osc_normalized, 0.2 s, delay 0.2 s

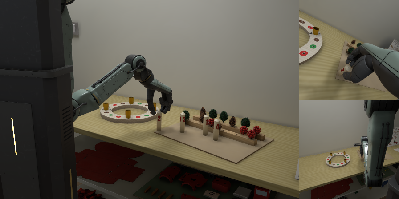R 432 -258 106, 3 -2 -100, 73 -68 3, 32, tips 19 30 149, 31 81 150, 9 82 150, -13 48 80. Base. Camera -813 -559 506, 93 26 -26, 27 -96 1

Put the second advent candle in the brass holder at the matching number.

[-0.001, 0.005, -0.034, 0.000, 0.000, 0.000, 0.60, 0.001, 0.030, 0.000, 0.000, -0.033, 0.004, 0.000, -0.036, 0.000, 0.000, 0.000, 0.000, 0.000, 0.000, 0.000]
